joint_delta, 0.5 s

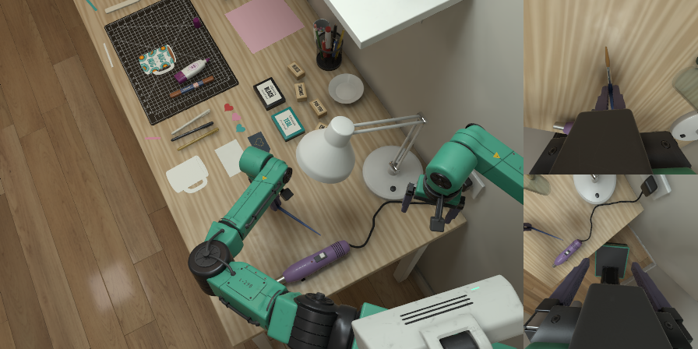R joints 100 14 -82 82 -82 102 -111, 389 39 319, 0 0 -100, 0 -100 0, 80. L joints 25 70 -40 91 81 -78 84, 410 406 50, -5 -16 -99, 95 -31 0, 8. Torso joints 781. Camera -66 151 1423, 36 21 -91, 31 -95 -10

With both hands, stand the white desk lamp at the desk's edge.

R500499500499500500500500 L468468488516457557661492
